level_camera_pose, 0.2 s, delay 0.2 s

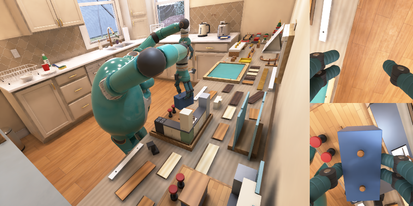R 100 425 772, 0 100 0, 52 0 -85, 43, tips 0 -30 145, 12 30 146, -12 30 146. L 190 359 1256, -1 100 0, -93 -1 37, 58, tips 0 38 145, 12 -37 146, -12 -37 146. Base. Camera 639, -7 51 86, 99 13 0
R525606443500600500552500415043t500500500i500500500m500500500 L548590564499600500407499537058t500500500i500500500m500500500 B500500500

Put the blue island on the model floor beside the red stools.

R521626456500600500581500441028t500512497i500491498m500491498 L548590564499600500407500537058
